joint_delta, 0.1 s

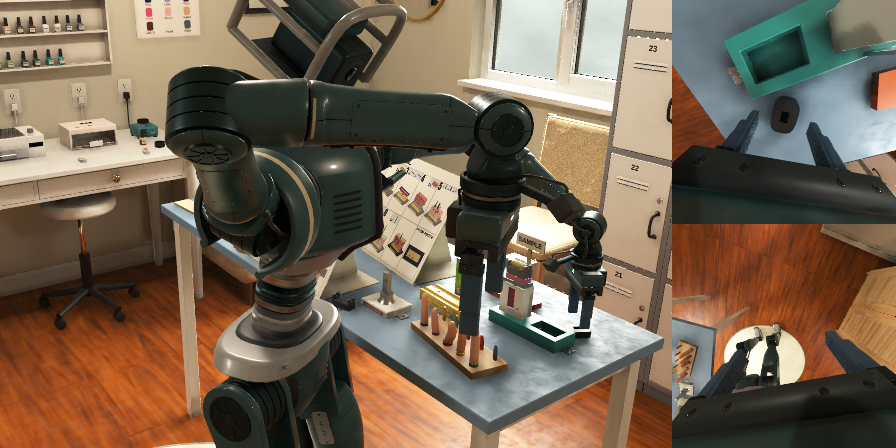R joints -20 132 32 104 -51 86 -149, 405 -311 427, 0 0 -100, 0 -100 0, 110. L joints 86 62 -124 70 -78 54 31, 459 490 48, 1 0 -100, -44 90 0, 67. Torso joints 496. Base. Camera 562 -1088 806, -38 86 -35, 91 41 1

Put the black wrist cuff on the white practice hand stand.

L464482508466520480473500 B500500500
